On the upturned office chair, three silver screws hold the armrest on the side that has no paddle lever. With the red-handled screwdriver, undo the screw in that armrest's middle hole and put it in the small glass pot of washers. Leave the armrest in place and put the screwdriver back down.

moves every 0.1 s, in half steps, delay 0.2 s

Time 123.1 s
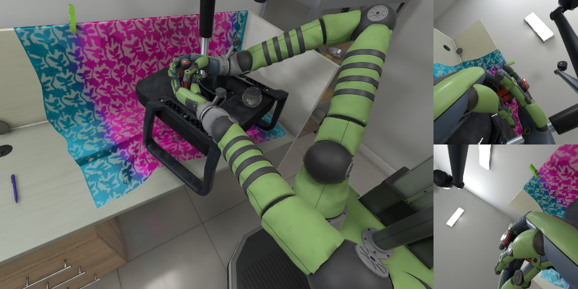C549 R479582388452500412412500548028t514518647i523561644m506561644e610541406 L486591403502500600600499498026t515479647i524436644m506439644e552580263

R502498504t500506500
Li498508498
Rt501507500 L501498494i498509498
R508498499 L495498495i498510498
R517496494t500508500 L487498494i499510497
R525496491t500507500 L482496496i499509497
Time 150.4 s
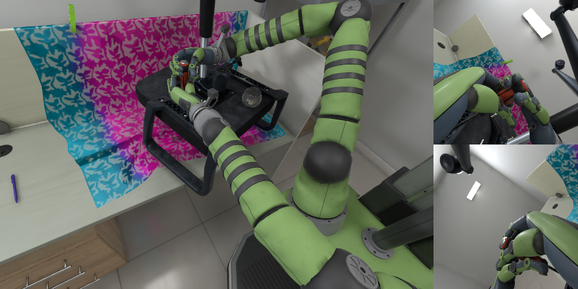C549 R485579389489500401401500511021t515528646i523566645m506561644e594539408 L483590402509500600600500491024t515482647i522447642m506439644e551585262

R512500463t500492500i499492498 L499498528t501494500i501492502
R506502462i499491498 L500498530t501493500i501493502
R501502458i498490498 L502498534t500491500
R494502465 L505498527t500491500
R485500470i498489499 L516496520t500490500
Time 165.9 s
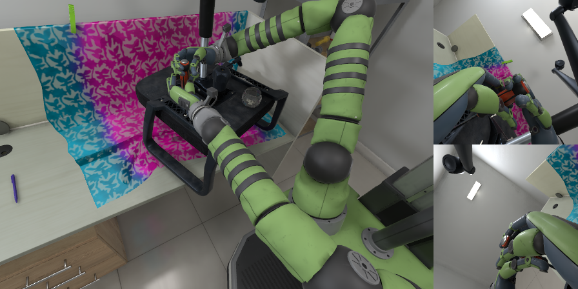C549 R486578389489500401401500511022t515527647i524567645m506562644e592535405 L483590403508500600600500492025t515484646i522448641m506439644e551584263

R504500462i499491498e501490488 L500500530t500492500i501493502
R501502460i499490498e499490490 L500500532t500491500
R494502465i498489498 L507498527t500490500
R485500472t500499500i498489498 L518498522t499490500
R476500481i498489498 L527496513t499490500
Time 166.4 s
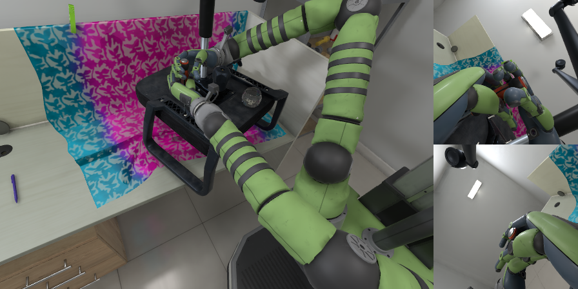C549 R486578384490500401401500510027t515522647i524566644m506561644e592534403 L483590407506500600600500494029t515484647i523440644m506439644e553584268

R467500492i498492498 L536496504t499492500
R471498505i499496499 L535496492
R482498518i500503501 L527498477t500501500
R491498527i501506502 L523498473t501505500e496476469
R494498532t499505500 L520498470t501506500i500506499
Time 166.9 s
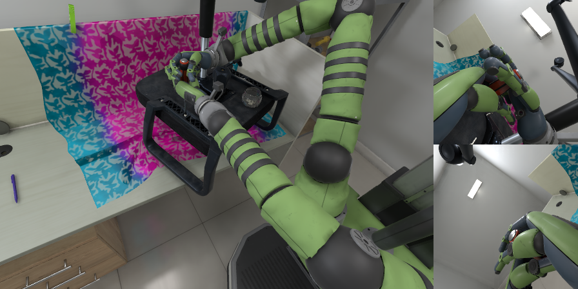C549 R481578382490500401401500510027t515517647i522555642m506561644e590534404 L487590408508500600600500492021t514473647i523435645m506439644e553582267

R496498536t499507500i501503501 L512498469
R495498540t499509500 L506500466t500502500i499510498
R496498536t499511500i500501500 L506500468i498512498
Rt499511500 Li498514498
Rt500512500 Li498517497
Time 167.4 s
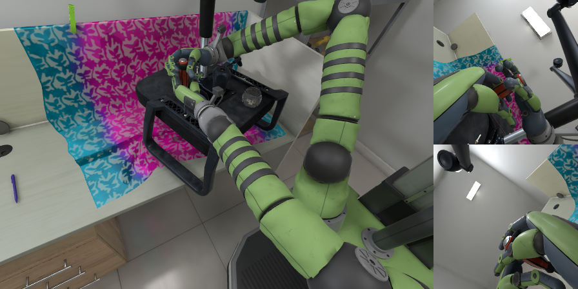C549 R481578388489500401401500511031t514515646i523561644m506561644e589537407 L487590402509500600600499491029t515479647i524430645m506439644e552580261

Rt500513500 Li498519496
Rt500514500 Li497521495
Rt501515500 Li497522494
Rt501516500 Li497523494
R505496505t501517500 L506500499i497523494
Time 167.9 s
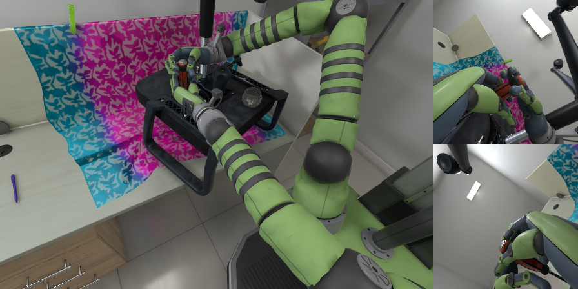C549 R481578389489500401401500511031t514515646i523561644m506561644e589537407 L487589401509500600600499491028t515479647i524432645m506439644e551580260

R518496504t501519500 L492500501i497524493
R530494503t501519499e509492491 L482500502i497523493
R538494502t501518499e513490489 L473500503i497519494
R535494494e512488487 L477500507
R526496483t501507499e509490489 L486500514i499506498
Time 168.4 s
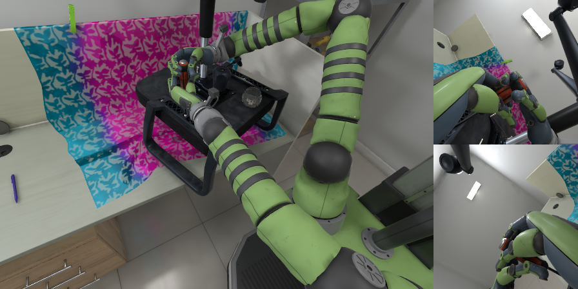C549 R484578389489500401401500511020t514528646i523563644m506561644e591536406 L484589402509500600600500491020t515480647i522450641m506439644e551583261

R518498470t501501500i499494499e505490489 L493500521t500496500i500501500
R510500463t500496501i499491498e503488488 L499500528t500493500i500496501
R506502462t500489501i499490498e501490488 L500500530t499491500i501494502
R501502460t499488501i499489498e499490488 L502500532t499490500i501491503
R494502465i498489498e495494493 L507496527t500490500i501490503
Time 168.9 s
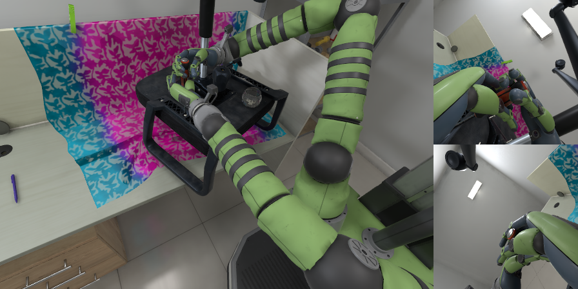C549 R487578386490500401401500510017t515532646i524566645m506561644e592534404 L483590405507500600600500493024t515485646i521451640m506439644e552583266

R485500470i498488498e488500501 L518496520t500490500i501492502
R476500481i497488498e483504506 L527496513t500489500
R468498494i498491498 L536496502
R471498505i499496499 L535496492
R482496518i501504501 L527496479t500501500
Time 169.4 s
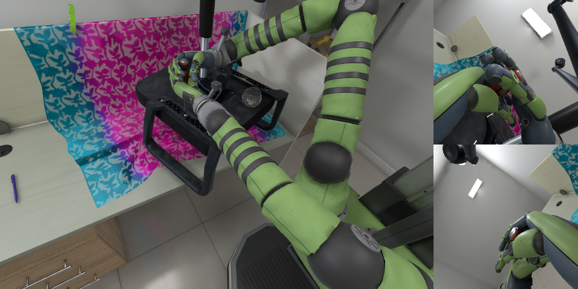C549 R484578381491500400400500509022t515521647i522555643m506561644e590533403 L485590409506500600600500494020t515475647i523439644m506439644e555582270

R491498525i501507502 L523498473t500505500
R494498532t500504499i501507501 L520498470t500506500i500505499
R496498536t501507500 L512500467i500507499
R495498540t501509500 L506500466i499510499
R504498535t500511500 L495500471i499513498
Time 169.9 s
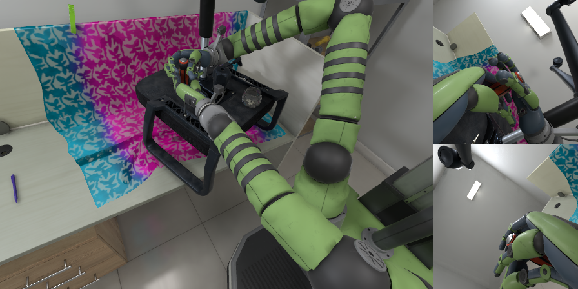C549 R481578385489500401401500511032t515514646i523561643m506561644e589535405 L488589405509500600600499491028t515478647i524431645m506439644e552581263

R520496520t500512500 L484498482i498516497
R533496510t500512500 L475498493i498518496
R540494503t500510500e513492489 L466498496i498516496
R537496492e512488487 L471498505
R528496481t500504499e508486485 L484498514i499503499
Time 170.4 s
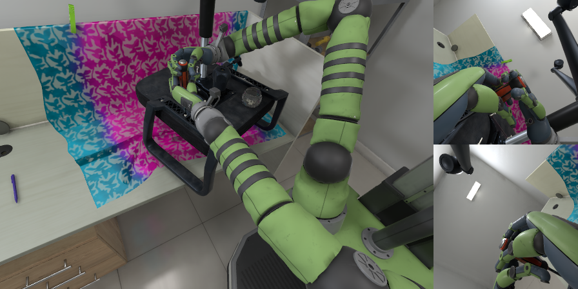C549 R483578389489500401401500511024t515523647i523561643m506561644e590536406 L485589402509500600600500491022t515479647i523443643m506439644e551581261

R518498470t500496500i499495500e506488487 L493498521i500494502
R512500463t500494500i499492499e504488486 L499498528t500494500i501491502
R507502461t500493500i499490498 L500498530t500492500
R501502460i498490498 L502500532t500491500
R494502465i498489498 L507498527t500490500i500499501
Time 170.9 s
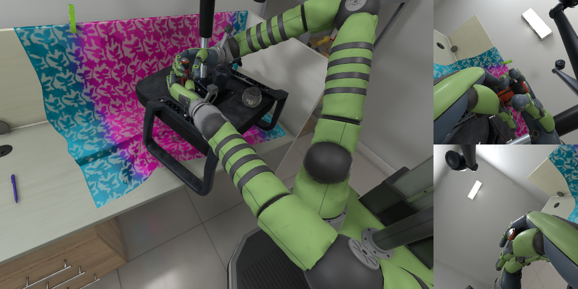C549 R487578386490500401401500510026t515524647i524566645m506561644e592533403 L483590405507500600600500493029t515485646i523441643m506439644e552583266

R485500472 L516496520t500490500
R476500483i498489498 L527496513t500490500
R468500494i498492499 L536496504t500492500
R471498505 L535496492
R482498516i500503501 L527498479t500501500
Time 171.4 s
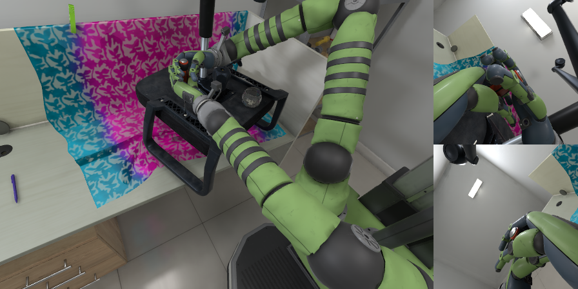C549 R484578382491500400400500509022t515522647i522556643m506561644e590533402 L485590409506500600600500494021t515475647i523439644m506439644e555582270

R489498525t499502500i501506501 L523498473t500505500i500503499
R494498532t499504500i501506501 L520500470t500506500i500505499
R496498536t499506500 L514500469i499507499
R496498538t499508500 L508500467i499510498
R504498533t499510500e492516517 L497500471i499513498
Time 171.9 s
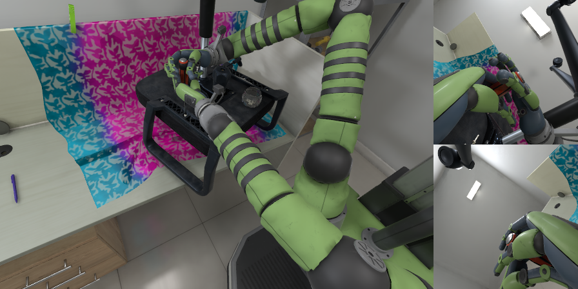C549 R481578385489500401401500511031t515515646i523560644m506561644e589534404 L488589405509500600600499491027t515478647i524431645m506439644e553581264

R520498520t499511500e499506506 L484498482i498515497
R533496510t500512500 L473498493i498517497
R540494503t500511500 L466498496i498515497
R537494492t501507500 L471500505
R526496481 L484498514i500501499
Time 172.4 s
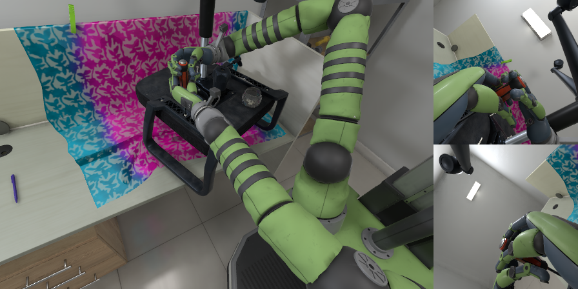C549 R483578389489500401401500511024t514523646i523562644m506561644e589535405 L485589402509500600600500491022t515479647i523443643m506439644e551581261

R518498470t501496500i500495499 L491498521t500496500i501493501
R512500463t500494500i499492498 L499498528t500493500i501492502
R507502461t500494500i499490498 L500498530t500492500i500494502
R503502460i499490498 L502500532t500491500
R494502465i498490498 L507498527t500490500i500499500
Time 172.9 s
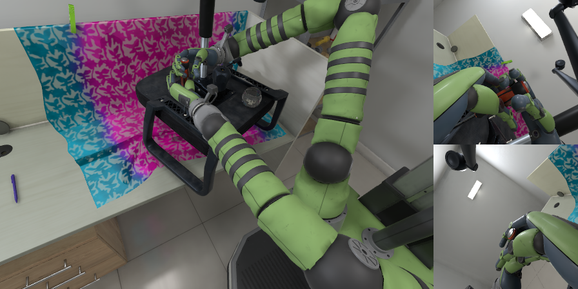C549 R487578386490500401401500510026t515523647i524566644m506561644e591533403 L483590405507500600600500493029t515485646i523441643m506439644e552583266

R485500472i498489498 L518496520t500490500
R476500483i498489498 L527496513t499489500
R468500494i498491499e477508509 L536496504
R471498505i499496500e476510513 L535496492
R482498516i500503501e482512514 L527498479t500501500
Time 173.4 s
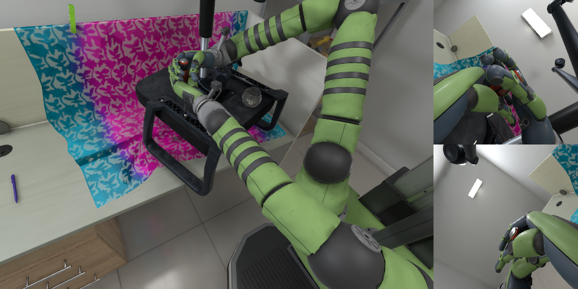C549 R483578382491500400400500509022t515521647i522555642m506561644e589533403 L486589410506500600600500494019t514474647i523439644m506439644e555581270

R489498525i501506501 L523498473t501505500
R494498532t500505500i501506501 L520500470t501506500i500506499
R496498536t500507500 L512500469
R496498538t499509500 L508500467t500502500i499509499
R496498536t499510500i500501500 L505500470i498512498
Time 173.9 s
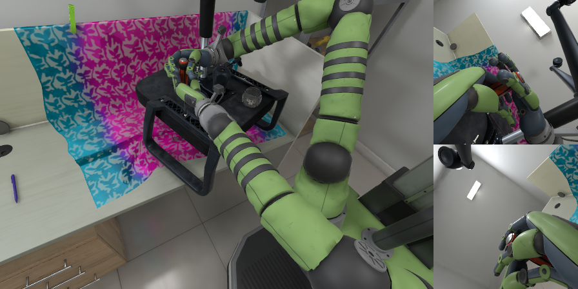C549 R481578385489500401401500511031t515515646i523560644m506561644e588534404 L488589405509500600600499491027t515478647i524432645m506439644e553581264

Rt499511500 Li498515498
Rt500512500 Li498518497
Rt500513500 Li498519496
Rt500514500 Li497521495
Rt500515500 Li497523494
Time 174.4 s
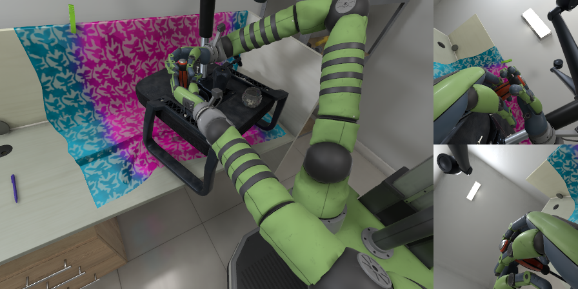C549 R481578389489500401401500511031t515516646i523561644m506561644e588536406 L487589401509500600600499491029t515479647i524429646m506439644e551580260

Rt500516500 Li497524494
R505496507t500517500 L506500499i497524493
R520496504t500518499 L494498499i496525493
R532494504t500519499 L482498500i496524492
R538494500t501517499 L474498501i497520493
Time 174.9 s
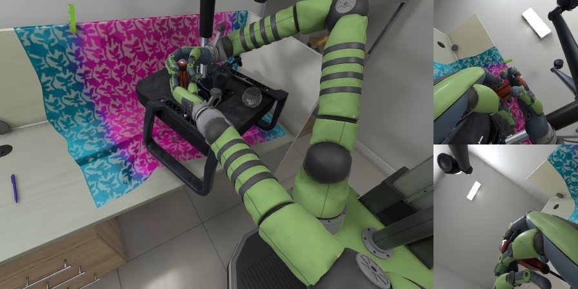C549 R481578389489500401401500511030t514517647i523561644m506561644e588536406 L486589401509500600600499491026t515479647i524436644m506439644e551580260

R535494494t501511499e512490487 L477500507
R526496483t501506500e506488487 L486502514i499506498
R518498470t501500500i499494499e502486486 L493500521t500496500i500501500
R510500463t500493500i499491498e502488486 L499500528t500493500i501496501
R507502461t500489501i498490498e499490488 L500500532t499492500i501494502
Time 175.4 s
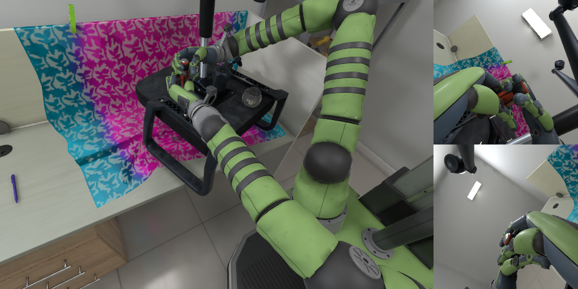C549 R487577388490500401401500510016t515534646i524568645m506562644e591533403 L483589404508500600600500492023t515485646i521454639m506439644e552583264

R503502460t500490501i498489498e497490488 L502500532t499491500i501491503
R494502467t500493500i498489498 L507498527t499490500i501490503
R485500472i498488498 L518498520t500489500i501492502
R476500481i498488498 L527496513t500489500
R469500492 L536496504t500492500i500498501
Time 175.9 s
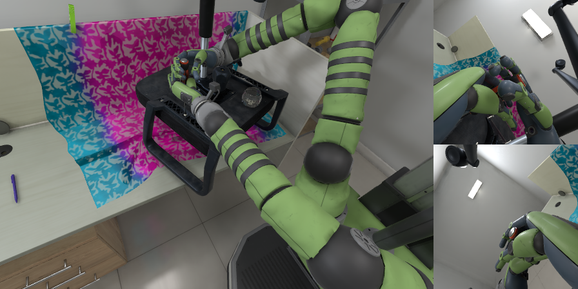C549 R486577383490500400400500510026t515522647i524563644m506561644e590532401 L484589408505500600600500495026t515482647i523442643m506439644e554582269

R471498503 L535496492
R482498516i500503501 L527498479t500501500
R491498527i501507502 L523500473t500505500i500503500
R494498534 L520500470t500506500i500505499
R496498538t499505500 L514500469i500507499
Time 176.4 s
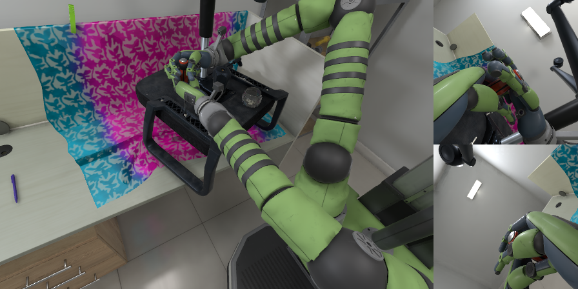C549 R481578383489500401401500511028t515517647i522557643m506561644e588533403 L487589407508500600600499492023t515475647i523434645m506439644e553581266

R496498538t499507500 L508500467i500510499
R504498533t499509500i500501500 L497500471i499512498
R520496520t499510500e501508508 L484498482i498515497
R533496510t500511500e508498497 L473498491i498517496
R540496503t500510500e511492489 L466498496i498515496
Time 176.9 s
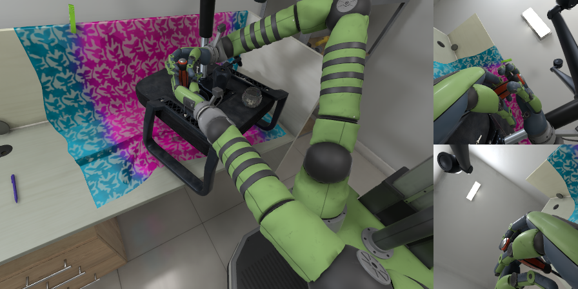C549 R481578388489500401401500511030t514516646i523561644m506561644e588535405 L487589402509500600600499491028t515479647i525431645m506439644e552580261

R537496492e512490487 L471498505i498509498
R528496481t501503500 L484498516i499500500
R520498470t501497500i499495499 L493498523i501493502
R512500463t500495500i499492498 L499498528t500493500i501492502
R505502460t500495500i499490498 L500498530t500492500
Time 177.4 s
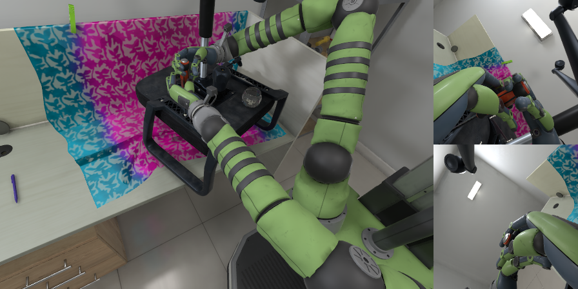C549 R486577388490500401401500510023t515527646i524568645m506562644e590533403 L483589403508500600600500492027t515485646i522446642m506439644e552583263

R501502460i499490498 L502498532t500491500
R494502467i498489498 L507496527t500490500
R485500472i498489498 L518496520t500490500
R476500481i498489498 L527496513t500489500
R469498492i498492498 L536496502
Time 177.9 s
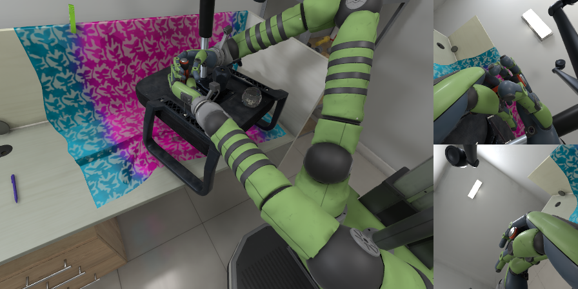C549 R486577383490500400400500510026t515522647i524563644m506561644e590531401 L484589408505500600600500495027t515482647i523440644m506439644e554582269

R471498505i499496499 L535496492
R482496518i500503501 L527498479t500501500
R491498527i501506502e488516519 L523500473t500505500i500503500
R494498532i501506502e488518521 L520500470t500506500
R496498536t500506500e487520523 L512500469i500507499
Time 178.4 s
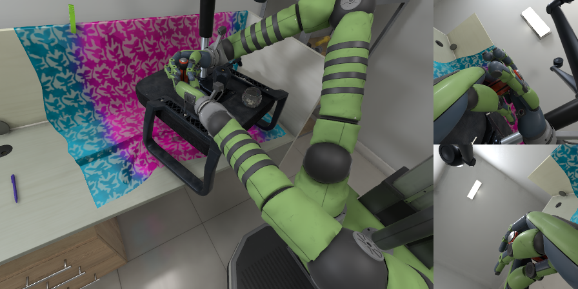C549 R481578383489500401401500511027t515517647i522556643m506561644e588532402 L487589407508500600600500492021t515474647i523435644m506439644e554581267

R496498538t500508500 L508500467i500510498e499474474
R504498533t499510500 L497498471i499513498
R520496520t499511500 L484498482i498515497
R533496510t500512500 L473498491i498517497
R540494503t500511500 L466498496i498515497
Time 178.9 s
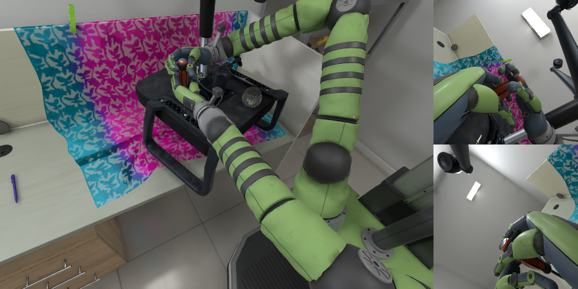C549 R481578389489500401401500511029t514517646i523560644m506561644e587534404 L487589402509500600600499491027t515479647i524433645m506439644e552580261

R537496492 L471498505
R528496481i500498499 L484498516i499502499
R518498470t500496500 L493498523i500494501
R512500465t500494500i499492498 L499498528t501493500i501492502
R506502462t500494500i498490498e498486486 L500498530t500492500i501493501
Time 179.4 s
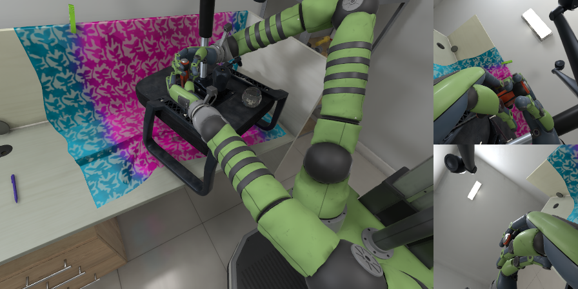C549 R486577388490500401401500510022t515528646i524568645m506562644e590533402 L483589403508500600600500492026t515485646i522447642m506439644e552582263

R501502460i498490498e494486485 L502500532t500491500i501497501
R494502465i498489498 L507498527t500490500
R485502470i498489498 L518496520t501490500
R476502481i498489498 L527496513t500489500
R468500494i498492498 L536496504t500492500
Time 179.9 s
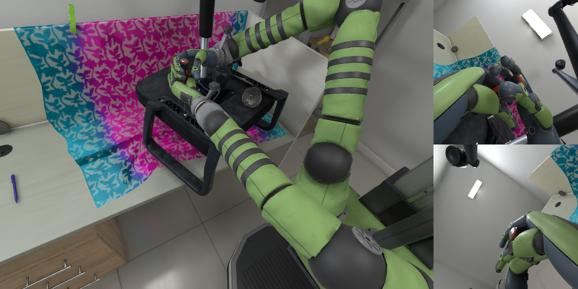C549 R486577383490500400400500510026t514521647i524564644m506561644e589531400 L484589408505500600600500495028t515482647i523439644m506439644e554582269

R471498505i499496499 L537496492
R482496518i500503501 L529498479t500501500
R489496525i501506502 L523498473t500505500i499503499
R494498532t500505500i501506502 L520500470t500506500i499506499
R496498536t501507500 L512500469
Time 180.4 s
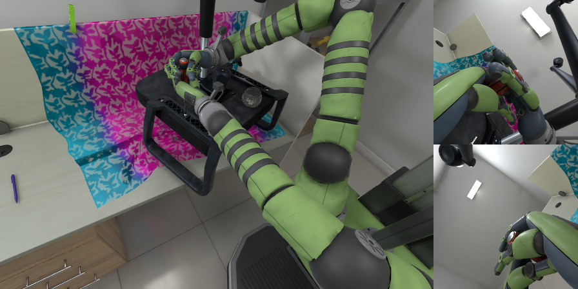C549 R481578383489500401401500511029t515515646i522558643m506561644e587532402 L487589407508500600600499492023t515475647i524434645m506439644e553580266

R495498540t501509500 L508500469i499510498
R496498534t500510500 L505500470i499512498
R497498524t500511500 Li498515497
Rt500512500 Li498517497
Rt500513500 Li498519496
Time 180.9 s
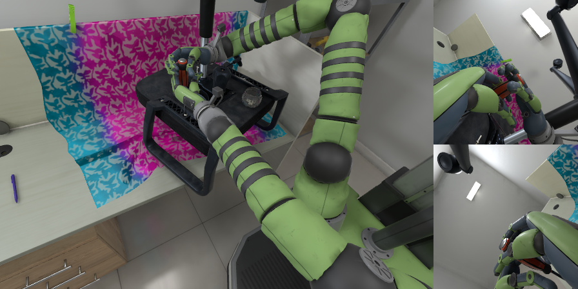C549 R481578388489500401401500511031t515515646i523561644m506561644e587534404 L487589402509500600600499491029t515479647i524430645m506439644e552579261

Rt499514500 Li498521495
Rt499515500 Li497522495
Rt499516500 Li497523494
R505496505t500517500 L506500499i497524493
R518496504t500518500e502498498 L494500499i497524493
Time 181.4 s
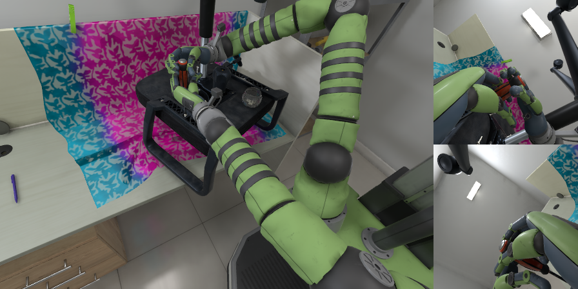C549 R481578389489500401401500511031t515516646i523561644m506561644e587535405 L487589401509500600600499491028t515479647i524432645m506439644e552579260

R530494503t500519499e507492491 L482500502i497523493
R538494500t500518499e511490489 L472498501i497519494
R535494494e512490487 L477500507
R526496483t501507499i500498499e508488487 L486500514i498506498
R518498470t501501500i500494498 L493500521t500496500i499500500
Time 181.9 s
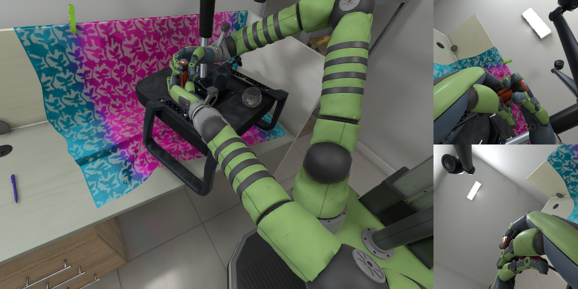C549 R485578389489500401401500511018t514530646i523565645m506561644e588533403 L484589402509500600600500491020t515481647i522451640m506439644e551582262

R512500463t501496501i499491498 L499500528t500493500i500496501
R506502462t500489501i498490498 L500500530t500492500i501494502
R503502460t500489501i498490498 L502500532t500491500i502491503
R494502465t500492500i498489498 L507498527t500490500i502490503
R485500472t500496500i498489498 L518496522t500490500i501492502
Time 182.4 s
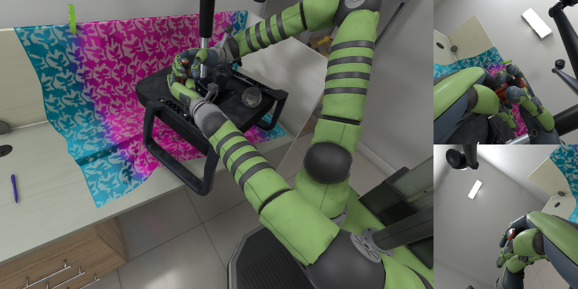C549 R486577385490500401401500510023t515525647i524565644m506561644e589530400 L483589407506500600600500494025t515484647i522447642m506439644e554582268

R476500483i498489498 L527496513t500489500
R468500494t500499500i498492499 L536496504
R471498503 L537496492
R482498516i500503501 L529498479t499501500
R491498525i501506501 L523498473t500505500i500503500
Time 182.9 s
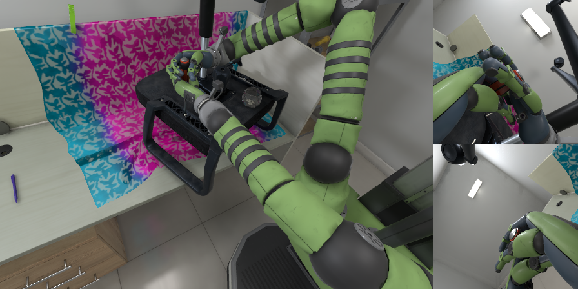C549 R482578382490500400400500510024t515519647i522554642m506561644e587531401 L487589409507500600600500493020t515473647i523436644m506439644e555580269

R494498532t500505500i501506501 L520500470t500506500i500506500
R496498536t500507500e489522525 L512500469i500507499
R496498538t499509500e489524525 L506500466i499510499
R504498533t499511500e494518519 L495500471i499513498
R520498522t499512500e503510510 L484500482i499515497
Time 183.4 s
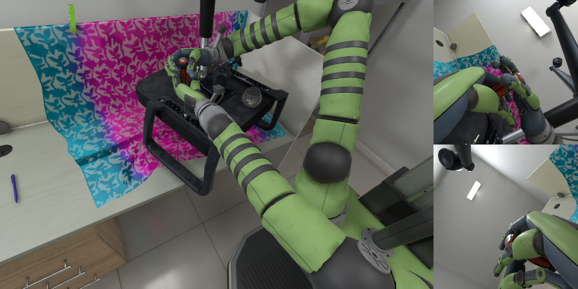C549 R481578387489500401401500511031t515515646i523560644m506561644e586533403 L488589403509500600600499491029t515479647i524430645m506439644e552579262

R533496510t500512500 L475498493i498517496
R540494503t500511500 L468498496i498515496
R537494492 L471498505i498510497
R527496479t501504500i500499500 L484498514i499501500
R520498470t500496500i500495499 L491498523i501493502
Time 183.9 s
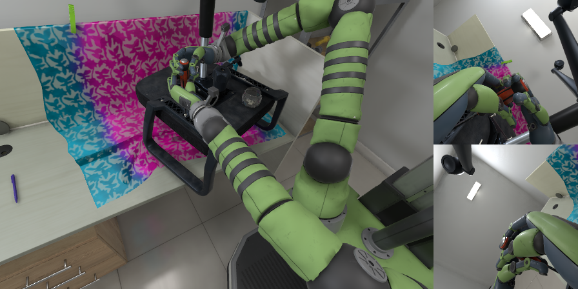C549 R485578389489500401401500511021t514526647i523564644m506561644e588533403 L484589402509500600600500491023t515481647i523447642m506439644e552581262

R512500463t500493500i499492499 L499498528t500493500i501492502
R506500462i499491498 L500498530t500492500i501494501
R503502460i498490498 L502498532t500491500
R494502465i498489498e491492489 L507498527t501491500
R485502472i498489498e484498496 L518496520t501490500
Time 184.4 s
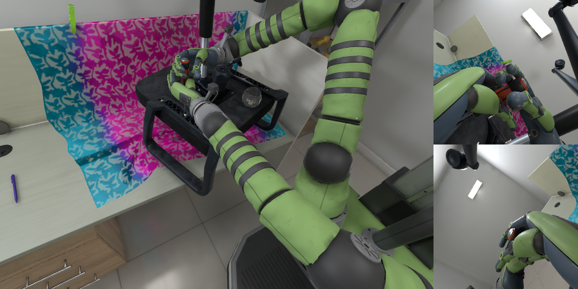C549 R487577385490500401401500510027t515522647i524566644m506561644e589530400 L483589406507500600600500493029t514484646i523440643m506439644e553582267

R476500481i498489498 L527496513t500490500
R469500492i498492499 L536496504t500492500
R471498505 L537496492
R482498516i500503501 L529498479t500501500
R491498527i501506501 L523498473t500505500
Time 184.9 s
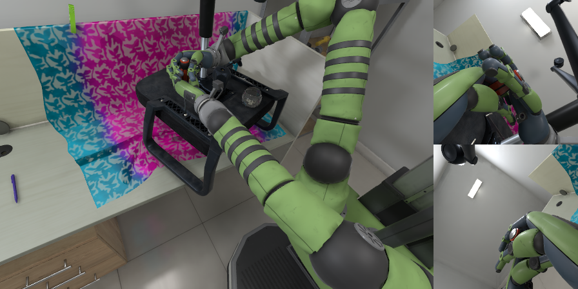C549 R483578381491500400400500509023t515520647i522554643m506561644e586530400 L486589409506500600600500494020t515474647i523438644m506439644e555580270

R494498532t500505500i501506501 L520500470i499506500
R496498536t500507500 L512500469t500504500i499507500
R496498538t500508500 L506500466i499510499
R504498533t500510500 L497500471i499513498
R520496522t500511500 L484500482i499516497
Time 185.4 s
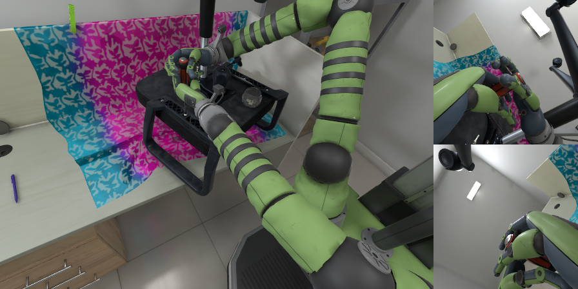C549 R481578387489500401401500511031t515515646i523561644m506561644e586533402 L488589403509500600600499491029t515478647i524430646m506439644e552579262

R533494510t500511500e508498499 L475500493i498518496
R540494503t500511500e511490489 L466498498i498516496
R535496492e508486487 L473498505i498510497
R527498479 L484498514i499503499
R520500470t500496500i500495499 L493498521i501494501
